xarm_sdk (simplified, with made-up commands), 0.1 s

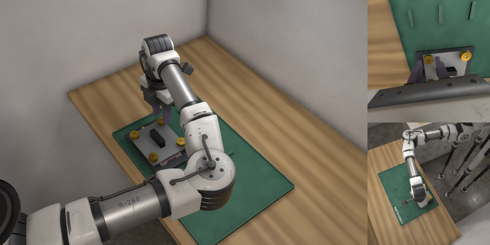R 647 341 70, 0 0 -100, 32 -95 0, 32. Base. Camera 399 -345 819, 29 62 -73, 91 -41 1
arm.set_servo_cartesian([646.7, 341.4, 70.4, -180.0, -0.1, 18.6])
arm.set_gripper_position(250)
base.move(0.0, 0.0, 0.0)

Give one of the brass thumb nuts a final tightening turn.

arm.set_servo_cartesian([646.7, 341.3, 66.4, -180.0, -0.1, 19.1])
base.move(-0.1, -0.1, 0.0)
